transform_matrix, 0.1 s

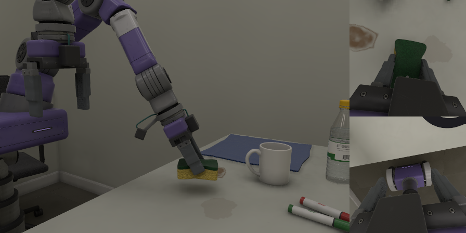R 459 -56 227, 0 0 -100, 0 -100 0, 94. L 619 200 68, 42 22 -88, 47 -88 0, 51. Camera 963 -409 312, -55 81 -18, 83 56 0
right matrix: 1.000 0.000 0.000 0.459 0.000 -1.000 0.000 -0.056 0.000 0.000 -1.000 0.227; gripper: 0.094
left matrix: 0.777 0.469 0.420 0.619 0.413 -0.883 0.222 0.200 0.475 0.001 -0.880 0.068; gripper: 0.051

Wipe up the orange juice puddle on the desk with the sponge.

right matrix: 1.000 0.000 0.000 0.460 0.000 -1.000 0.000 -0.056 0.000 0.000 -1.000 0.227
left matrix: 0.779 0.468 0.417 0.619 0.412 -0.884 0.222 0.200 0.472 -0.002 -0.881 0.068; gripper: 0.049
